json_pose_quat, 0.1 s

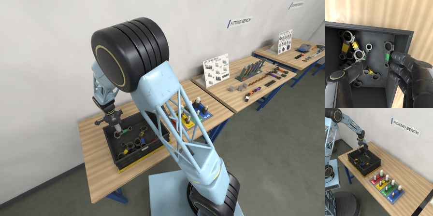R 528 428 957, 3 0 -100, 90 43 2, 64, tips 0 -45 176, 30 42 178, 0 43 178, -30 43 178. Base. Camera 19 192 1668, 67 -10 -73, -15 -99 0
{"arm": {"position": [0.528, 0.428, 0.957], "rotation": [0.010, 0.532, 0.847, 0.008], "gripper": 0.064, "thumb": [0.000, -0.045, 0.176], "index": [0.030, 0.042, 0.178], "middle": [0.000, 0.043, 0.178], "ring": [-0.030, 0.043, 0.178]}, "base": [0.000, 0.000, 0.000]}

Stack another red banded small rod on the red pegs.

{"arm": {"position": [0.526, 0.423, 0.957], "rotation": [0.007, 0.516, 0.857, 0.010], "index": [0.030, 0.043, 0.178]}}
